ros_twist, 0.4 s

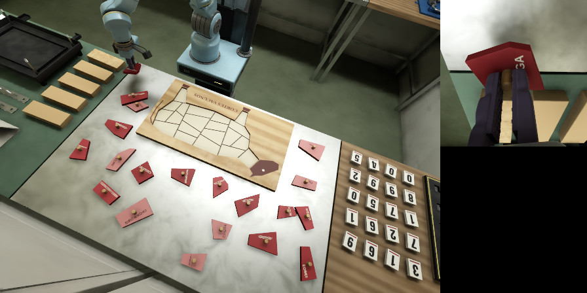R 420 -175 71, 1 -1 -100, 97 24 1, 10. Base. Camera 960 373 697, -48 -10 -87, -38 92 10

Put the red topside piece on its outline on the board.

twist: {linear: {x: 0.056, y: 0.095, z: 0.048}, angular: {x: 0.00, y: 0.02, z: 1.36}}
gripper: {position: 0.000}
cmd_vel: {linear: {x: 0.000, y: 0.000}, angular: {z: 0.000}}
